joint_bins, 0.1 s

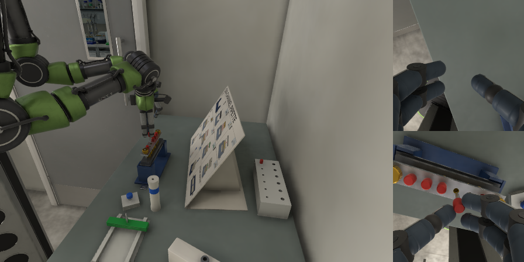R joints -12 -21 123 30 -82 125, 340 -117 163, -3 -6 -100, -37 -93 7, 5, tips 0 -11 145, 12 12 146, -12 9 146. L joints -13 -6 103 26 -71 118, 464 109 120, 11 13 -99, 37 -93 -8, 26, tips 0 22 145, 12 -21 147, -12 -21 147. Torso joints 826. Base. Camera 68 -754 533, 53 70 -47, 80 -60 2

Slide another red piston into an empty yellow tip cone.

128 128 126 128 130 127 3 128 128 128 128 128 128 128 128 128 128 128 128 128 128 128 53 128 128 128 128 128 128 128 128 128 128 128 128 128
